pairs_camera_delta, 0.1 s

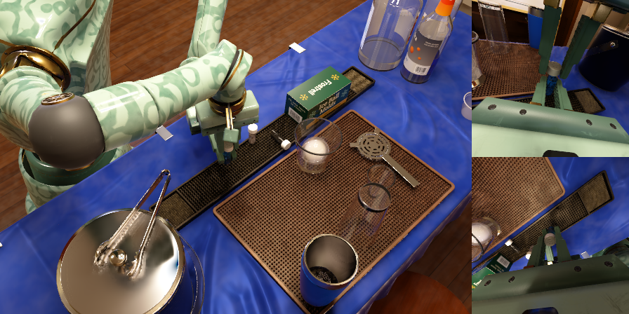R -17 -27 893, 0 58 81, -95 25 -19, 21. L -20 -3 925, 31 91 -29, -94 26 -20, 16. Camera 840, 0 -59 -81

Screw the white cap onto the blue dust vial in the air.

R: position x=-1 y=+2 z=+5 rotation rx=+0.1 ry=+16.6 rz=+22.8 grip=-21 | L: position x=+1 y=-2 z=-4 rotation rx=-0.2 ry=-1.9 rz=-2.4 grip=-16
